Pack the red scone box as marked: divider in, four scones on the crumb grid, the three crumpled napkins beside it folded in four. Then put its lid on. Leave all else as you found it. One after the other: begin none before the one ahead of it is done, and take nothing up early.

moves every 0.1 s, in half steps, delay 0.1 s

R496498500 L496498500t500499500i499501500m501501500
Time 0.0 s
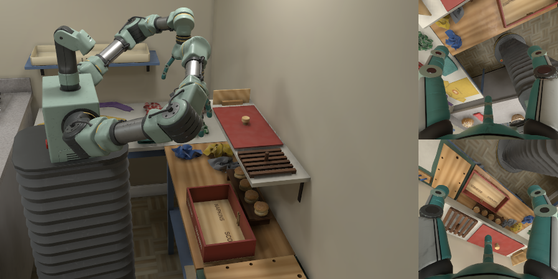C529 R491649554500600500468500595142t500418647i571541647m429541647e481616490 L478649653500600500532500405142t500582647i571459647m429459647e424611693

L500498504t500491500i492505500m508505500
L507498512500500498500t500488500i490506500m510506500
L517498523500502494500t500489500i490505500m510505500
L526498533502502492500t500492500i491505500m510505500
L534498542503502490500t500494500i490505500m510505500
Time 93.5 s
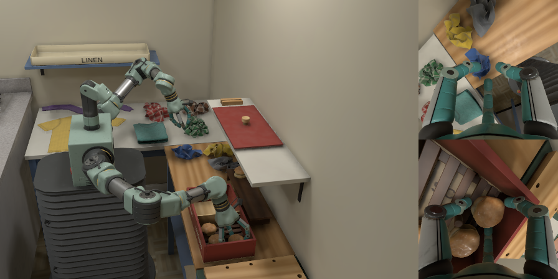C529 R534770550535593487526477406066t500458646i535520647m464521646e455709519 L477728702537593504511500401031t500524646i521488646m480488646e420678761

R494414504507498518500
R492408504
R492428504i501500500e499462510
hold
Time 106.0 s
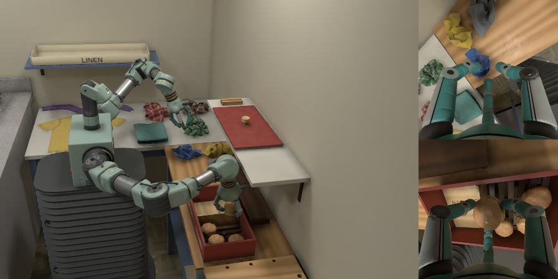C529 R530754574513596523459526413052t500466646i530518646m471516646e462707525 L477728703537593504511500401031t500524646i521488646m480488646e420678761

R503500482
R500498492498496500500
R500498498
hold
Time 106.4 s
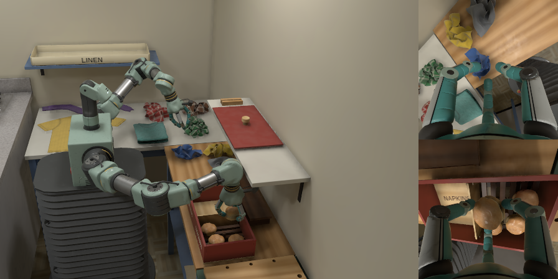C529 R531754569509597523465524409052t500466646i530518646m471516646e462707526 L477728703537593504511500401031t500524646i521488646m480488646e420678761

hold
R496500502502502498500
R492504502506502496500
R488510503510502491500
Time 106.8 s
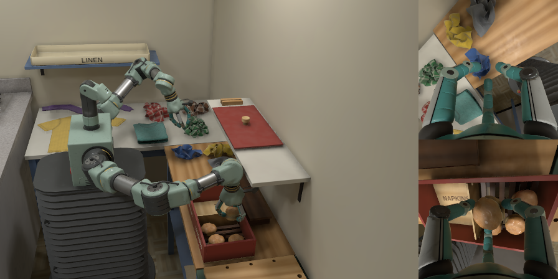C529 R531755569510597523465525410052t500466646i530518646m471516646e462707525 L478728703537593504511500401031t500524646i521488646m480488646e420678761

R488514501513504489500
R492524500511502489500
R500534500508502494500
R506542502504500496500
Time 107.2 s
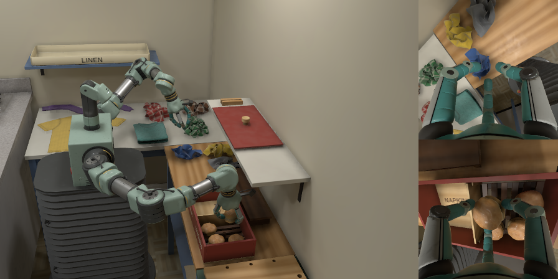C529 R530759569516594529466533412052t500466646i530518646m471516646e458712521 L477728702537593504511500401031t500524646i521488646m480488646e420678761

R508544502
R508544502
R504544502
R502540502498500500500
